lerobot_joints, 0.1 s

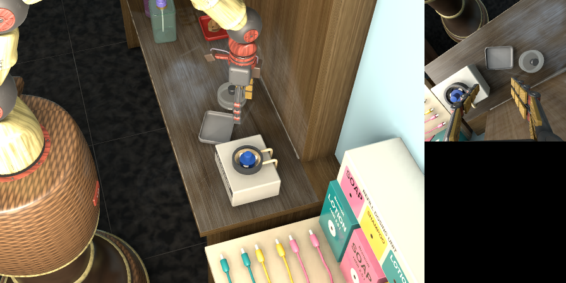R joints -24 22 34 87 -1 36 35, 563 232 147, 1 -1 -100, 19 98 0, 80. Torso joints 259. Base. Camera 529 -765 1319, -3 60 -80, 100 3 -1
{"j1.pos": -23.6, "j2.pos": 22.3, "j3.pos": 34.4, "j4.pos": 86.8, "j5.pos": -0.7, "j6.pos": 36.0, "j7.pos": 34.9, "grip.pos": 61, "t1.pos": 259.1, "forward.pos": 0.0, "left.pos": 0.0, "turn_left.pos": 0.0}

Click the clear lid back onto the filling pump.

{"j1.pos": -28.3, "j2.pos": 25.0, "j3.pos": 33.9, "j4.pos": 84.1, "j5.pos": -0.1, "j6.pos": 36.3, "j7.pos": 39.0, "grip.pos": 61, "t1.pos": 259.1, "forward.pos": -0.1, "left.pos": 0.0, "turn_left.pos": 0.0}
